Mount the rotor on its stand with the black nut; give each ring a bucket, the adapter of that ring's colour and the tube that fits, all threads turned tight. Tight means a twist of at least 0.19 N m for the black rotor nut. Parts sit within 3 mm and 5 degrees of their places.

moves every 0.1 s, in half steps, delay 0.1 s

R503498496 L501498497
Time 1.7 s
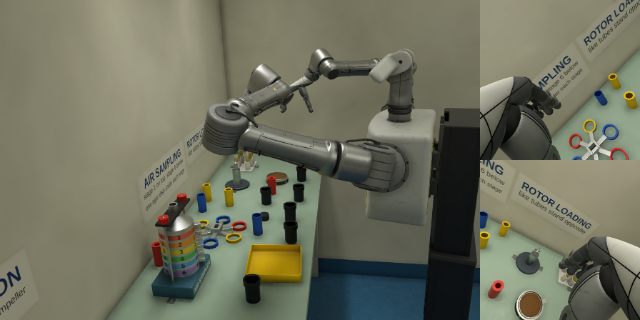C520 R554598680500600500410500544104t509490633i525612635m507613635r489613631e665566679 L493598588500600500590500456104t509510633i525388635m506387635r489387631e486564494

hold
R501494497
R501490497e494498506 L503500496e498500501
R501486497e496490505 Le496496500
R503480496e497486504
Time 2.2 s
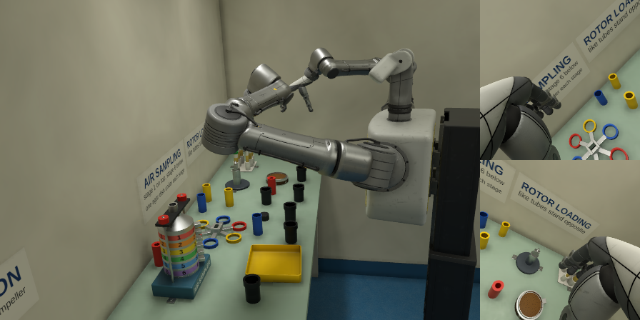C520 R554597681500600500410500544104t509490633i525612635m507613635r489613631e665566679 L493598589500600500590500456104t509510633i525388635m506387635r489387631e486564494

R503480496e496486505 Le496494500
R503474496e495482503 Le496494500
R501470497e494478506 L501500497e494492501
R501468497e494476506 Le494490501
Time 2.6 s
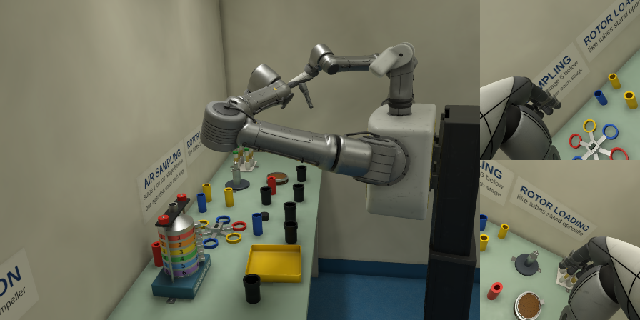C520 R554593680500600500410500544104t509490633i525612635m507613635r489613631e665561679 L493598589500600500590500456104t509510633i525388635m506387635r489387631e485562494

R501466497e496472505 Le494488501
R503462496e495468503 Le494490501
R503458496e496466505 Le494488501
R503458496e494466506 Le494488501
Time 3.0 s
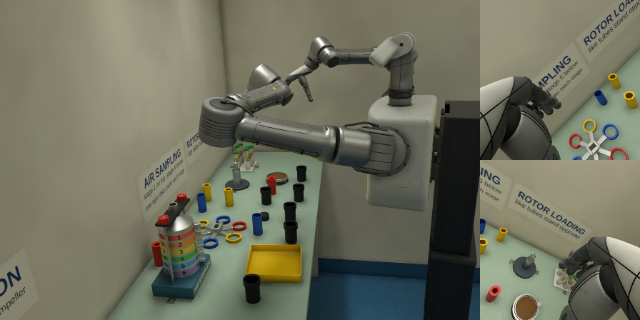C520 R554586680500600500410500544104t509490633i525612635m507613635r489613631e665554679 L493598589500600500590500456104t509510633i525388635m506387635r489387631e484559494

R503456496e494466506 Le494488501
R501454497e492466507 Le494488501
R501452497e492466507 Le494488501
R500452496e492466507 Le494486501
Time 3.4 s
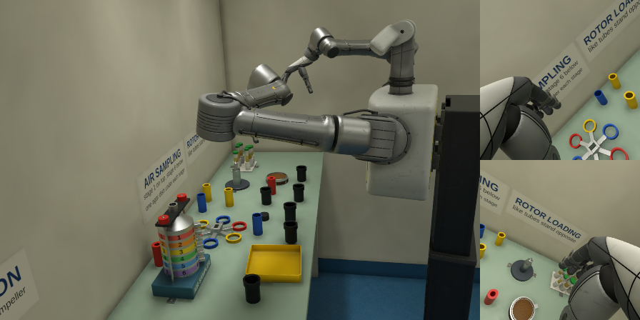C520 R554577681500600500410500544104t509490633i525612635m507613635r489613631e665546679 L493598589500600500590500456104t509510633i525388635m506387635r489387631e483556494

R503450496e492464507 Le494486501
R503448496e494462506 Le494486501
R503452496e494460506 Le496486500
R503452496e493460504 Le497488502
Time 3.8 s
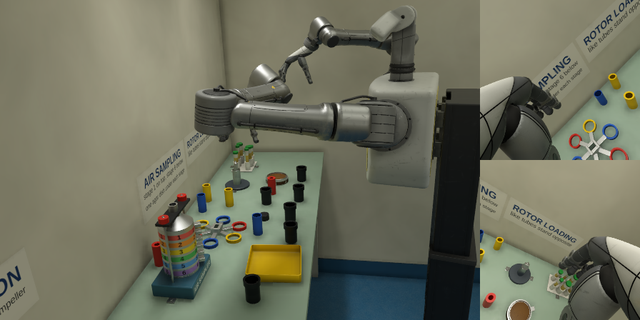C520 R554567681500600500410500544104t509490633i525612635m507613635r489613631e664537679 L493598589500600500590500456104t509510633i525388635m506387635r489387631e481552494

R503456496e494464506 Le497488502
R503456496e494462506 Le497488502
R501456497e496458505 Le497486502
R501454497e495456503 Le498486501
